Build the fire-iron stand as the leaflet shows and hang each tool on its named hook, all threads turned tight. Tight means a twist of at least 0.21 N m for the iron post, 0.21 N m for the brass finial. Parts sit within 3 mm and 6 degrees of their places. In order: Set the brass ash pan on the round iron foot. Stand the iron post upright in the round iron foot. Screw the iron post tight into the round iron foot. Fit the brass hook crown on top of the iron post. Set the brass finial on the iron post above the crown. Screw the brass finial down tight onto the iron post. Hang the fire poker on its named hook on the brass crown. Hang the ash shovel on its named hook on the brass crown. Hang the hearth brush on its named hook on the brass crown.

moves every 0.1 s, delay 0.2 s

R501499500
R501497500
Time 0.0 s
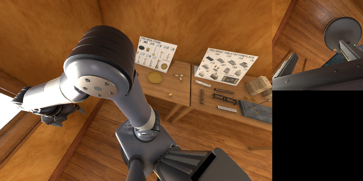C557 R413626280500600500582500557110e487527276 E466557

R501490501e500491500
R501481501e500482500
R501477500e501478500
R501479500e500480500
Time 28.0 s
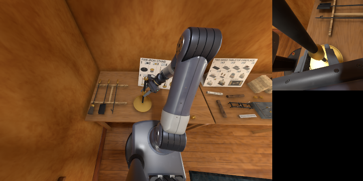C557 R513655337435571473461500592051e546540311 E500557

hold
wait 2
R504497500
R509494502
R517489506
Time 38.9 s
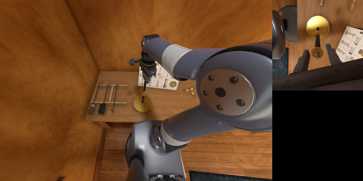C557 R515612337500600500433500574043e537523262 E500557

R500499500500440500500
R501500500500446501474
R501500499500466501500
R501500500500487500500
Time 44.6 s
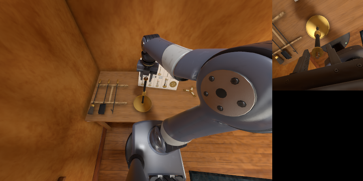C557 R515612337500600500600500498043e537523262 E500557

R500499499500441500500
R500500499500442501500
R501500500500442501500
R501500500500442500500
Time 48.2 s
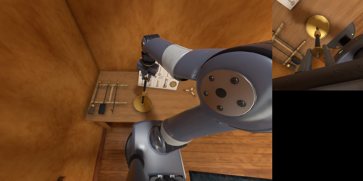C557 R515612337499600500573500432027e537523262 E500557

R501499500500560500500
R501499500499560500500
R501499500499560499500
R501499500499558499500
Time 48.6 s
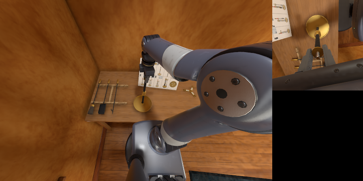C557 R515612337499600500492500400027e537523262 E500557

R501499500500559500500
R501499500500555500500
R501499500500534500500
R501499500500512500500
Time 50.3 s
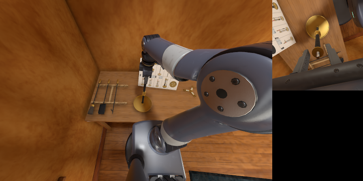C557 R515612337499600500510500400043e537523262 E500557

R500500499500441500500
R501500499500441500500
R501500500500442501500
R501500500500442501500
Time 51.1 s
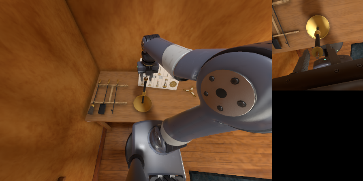C557 R515612337500600500595500531043e537523262 E500557

R501500499500442500500
R501500499500441501500
R501499500500442501500
R501499500500443500500
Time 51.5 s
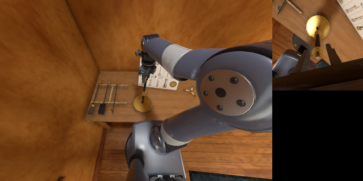C557 R515612337500600500535500594043e537523262 E500557

R501500500501442500500
R500500500500442501500
R500500499500441500500
R501500500500442500500
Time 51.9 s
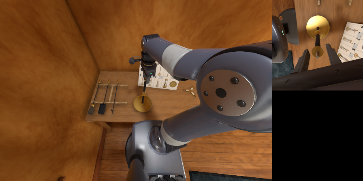C557 R515612337500600500441500580043e537523262 E500557

R501499500500442501500
R501499500500446501474
R501500500501466500500
R500500500501488500500
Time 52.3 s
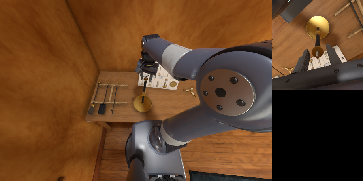C557 R515612337500600500400500507038e537523262 E500557

hold
R501499499500504500500
R501499499500525500500
R501499499500547500500
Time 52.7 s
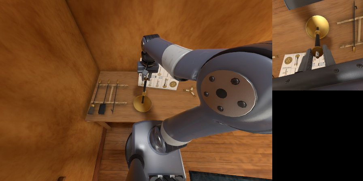C557 R515612337500600500400500497027e537523262 E500557

R501499499500557500500
R501499499499559500500
R501499499499560500500
R501499499500558500500
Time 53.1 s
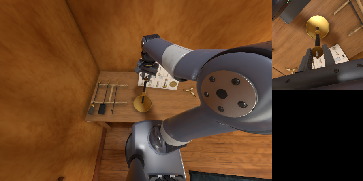C557 R515612337500600500421500561027e537523262 E500557

R500499499500559500500
R500499500499558500500
R500499500499558500500
R500499500499558500500
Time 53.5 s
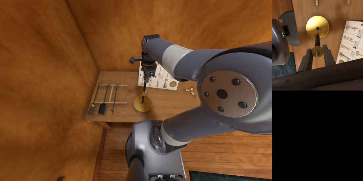C557 R515612337500600500510500600027e537523262 E500557

R500499500499558500500
R500499500499560500500
R500499500499558500500
R501499500499559500500
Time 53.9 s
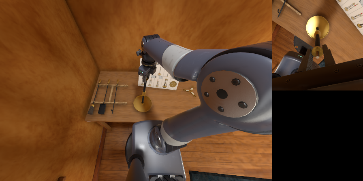C557 R515612337500600500583500556027e537523262 E500557

R501499500500559500500
R501499500500560500500
R501499500500560500500
R501499500500558500500
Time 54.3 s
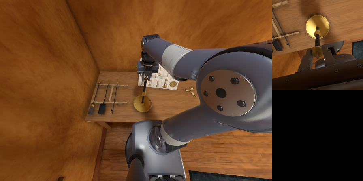C557 R515612337500600500595500469027e537523262 E500557

R501499500500559500500
R501499500500558500500
R501499500500560499500
R502499500499559499500
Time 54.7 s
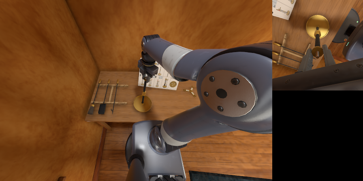C557 R515612337499600500537500407027e537523262 E500557

R502499500499559500500
R501499500499560500500
R501498500499560500500
R501498499499554500500
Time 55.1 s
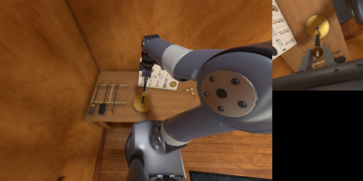C557 R515612337500600500460500408027e537523262 E500557

R501498499499535500500
hold
hold
hold
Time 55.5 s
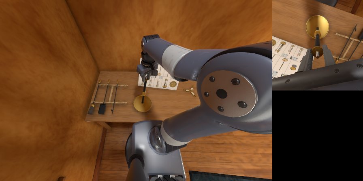C557 R515612337500600500414500450027e537523262 E500557

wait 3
R501497498
hold
hold
R501497498500500500516
R501497498500496500500
R501497499500477500500
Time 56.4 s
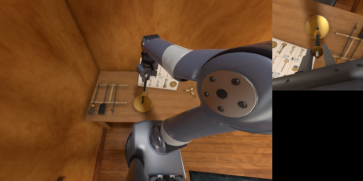C557 R515612337500600500414500450027e537523261 E500557

R501500500500457500500
R501501500499448500500
R501500499499446500500
R501499499500445501500
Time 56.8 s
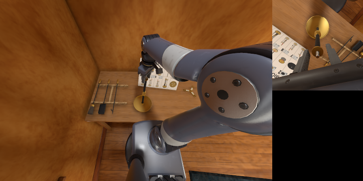C557 R515612337500600500452500412043e537523262 E500557

R500499500500445501500
R500500500500445501500
R501500500500444500500
R501500500500446500500
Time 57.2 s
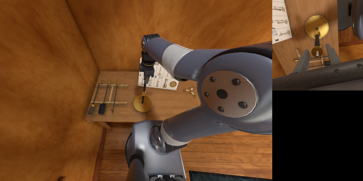C557 R515612337499600500533500405043e537523262 E500557

R501500500500445501500
R501500500500446501500
R501499499500446500500
R500499499500445500500
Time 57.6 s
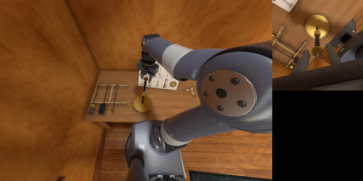C557 R515612337499600499592500460043e537523262 E500557

R500500500500446501500
R501500500500445501500
R501500500501445500500
R501499500501446500500
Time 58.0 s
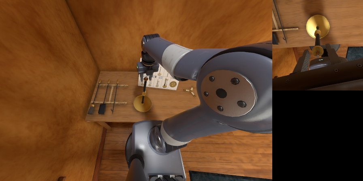C557 R515612337500600499587501549043e537523262 E500557

R501499500500444500500
R501500500500444500500
R500500499500449500474
R500499499500469500500
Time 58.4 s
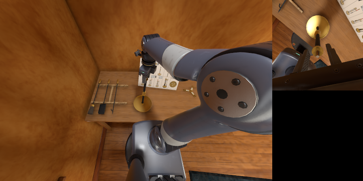C557 R515612337500600500522500598042e537523262 E500557

R501499500500490500500
R501500500500498500500
R501500499500503500500
R501500499500523500500
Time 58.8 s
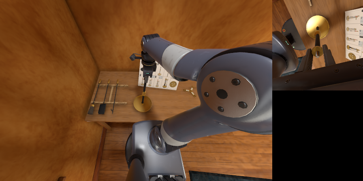C557 R515612337500600500504500600027e537523262 E500557

R501500499500544500500
R501500499500552500500
R501500499500554500500
R501500499500555500500
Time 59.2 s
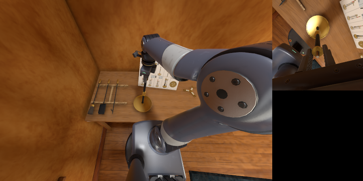C557 R515612337500600500554500584027e537523262 E500557

R501500499500554500500
R501500499500554500500
R501500499500555500500
R501500499499554500500
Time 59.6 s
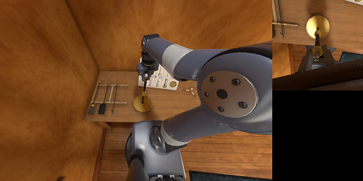C557 R515612337500600500599500517027e537523262 E500557

R501500499499554500500
R501500499500554500500
R501500499500555499500
R501500499500556499500
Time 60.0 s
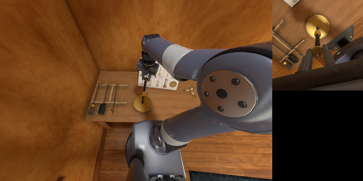C557 R515612337499600500573501432027e537523262 E500557

R502499500500556500500
R502499499500555500500
R501499499499551500500
R501500498499532500500
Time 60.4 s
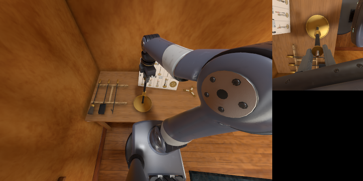C557 R515612337500600500500500400028e537523262 E500557

R501500498500512500500
hold
hold
R501500498500501500523
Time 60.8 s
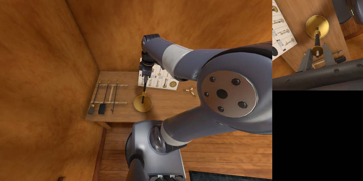C557 R515612337499600500482500402027e537523262 E500557

hold
R501499499500501500500
hold
hold
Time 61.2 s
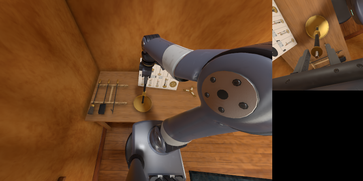C557 R515612337500600500481500402050e537523262 E500557

hold
hold
R500500500
R500501501
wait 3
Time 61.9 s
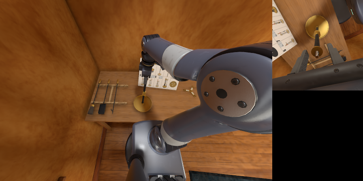C557 R515612337500600500481500402050e537523262 E500557

R501495499
R501489500
R502480500500499500500
R505474500500498500494
R515474501499494500500
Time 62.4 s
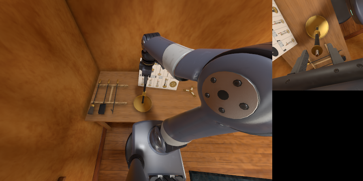C557 R515609337500600500481500402050e538523260 E500557

R526479502498488501500
R539489503498480502500
R549501505497475502500
R554511507496471502500
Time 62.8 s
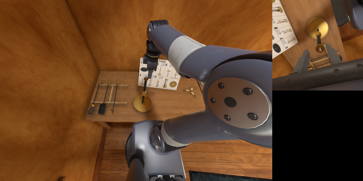C557 R523599338498600498495498400044e538523258 E500557

R555519509496468503500
R555524509497467504500
R554528510498467505500
R551531510498467506500
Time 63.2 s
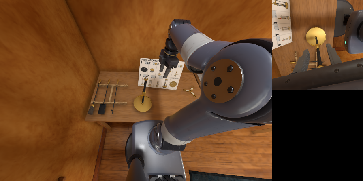C557 R549606342496600491544494411044e540523267 E500557

R550534511499467506500
R548535511500468506500
R547537511501468506500
R546538512502468506500
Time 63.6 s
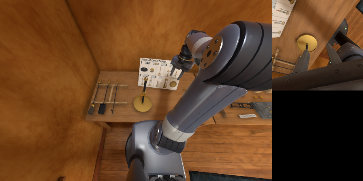C557 R571620347491599486582499442044e548527283 E500557

R545540512503467506500
R544541512503467506500
R544543513504467505500
R542543514505468504500
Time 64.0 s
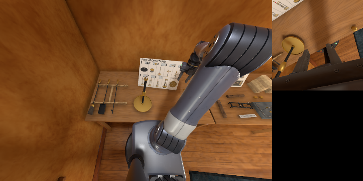C557 R591637352489598484599509488044e562536298 E500557

R542544514506467504500
R541544515506466503500
R540545517507466503500
R538544519507466502500
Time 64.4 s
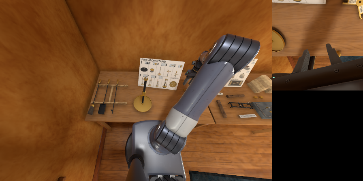C557 R607653357489598486594515531044e575550310 E500557

R537543520507465500500
R537543522508464499500
R536543524508464498500
R531538523507467497500
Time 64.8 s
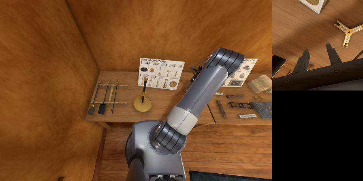C557 R624672366492599491565512575044e587567318 E500557

R526532522507470496500
R518522517505479497500
R510513511503487498500
R504506506502493498500
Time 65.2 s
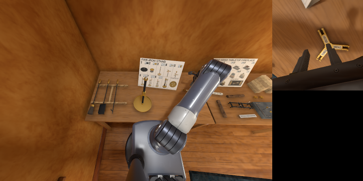C557 R637687375498600498524502597044e593583323 E500557

hold
hold
hold
hold
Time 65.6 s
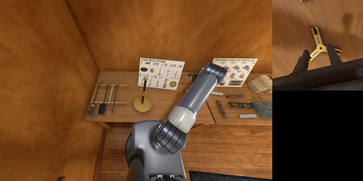C557 R639690378500600500515500599044e594585323 E500557

hold
hold
R499499499
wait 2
R499503499
R498509500
R498517501
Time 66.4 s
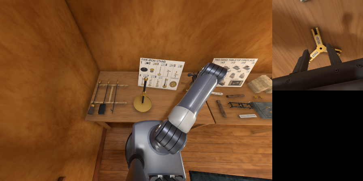C557 R639691378500600500515500599044e594585324 E500557

R498522501
R498523501500499500500
R498521500
R499519499
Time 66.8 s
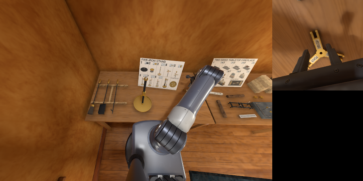C557 R638701378500600500514500599044e594592325 E500557

R499516499
R500510500
R500506500
hold
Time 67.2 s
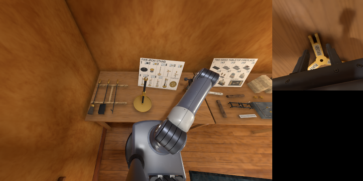C557 R638707378500600500514500599044e595597326 E500557

hold
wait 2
R499499499500500500460
R499499499500500500460
R500499499500500500460
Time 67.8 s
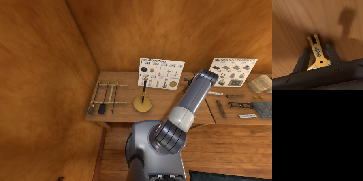C557 R638707378500600500514500599044e595598326 E500557

hold
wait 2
R499499499501500500460
R499499499501500500466
hold
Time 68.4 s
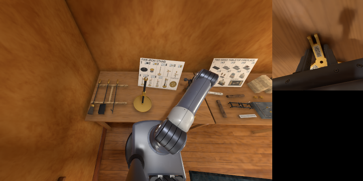C557 R638708378500600500514500599022e595598326 E500557

hold
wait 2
R500495500
R500490500
R500481499
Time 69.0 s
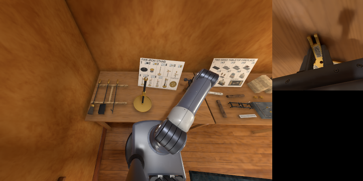C557 R638707378500600500514500599021e595597326 E500557

R499472498500501500500
R497461496499504501500
R495455492499506502500
R491449487498508502500
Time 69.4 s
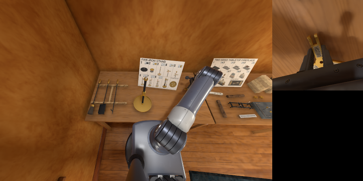C557 R637694377498600500518501598021e594589324 E500557

R487445483498510503500
R484444482498510503500
R481442481497508503500
R477442483497505502500
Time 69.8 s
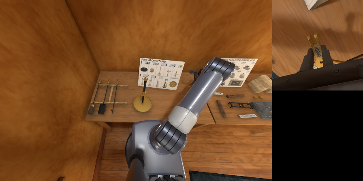C557 R633673371495600498530503595021e590570318 E500557

R475443485498503501500
R474445486
R472444488500498499500
R470444491501496498500
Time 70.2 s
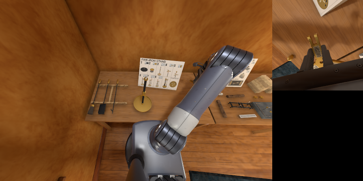C557 R622649365493600496535507593021e580552309 E500557

R470446493501495497500
R473452495502494497500
R476459497502494497500
R482469498502495497500
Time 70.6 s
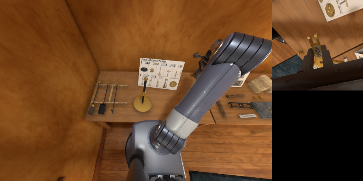C557 R610627361497600498529503596021e567538298 E500557

R489481499502497498500
R495490500
hold
hold
